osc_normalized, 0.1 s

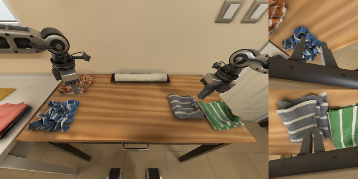R 427 -338 897, 1 19 -98, -1 -98 -19, 6. L 427 273 950, 0 15 -99, -80 -60 -9, 37. Base. Head 0 46. Camera 121 0 1260, 70 0 -72, 0 -100 0

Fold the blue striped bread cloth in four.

[-0.003, 0.022, 0.002, -0.035, 0.001, -0.001, 1.00, -0.050, 0.019, -0.011, -0.016, -0.020, 0.083, 0.33, 0.000, 0.000, 0.000, 0.000, 0.000]
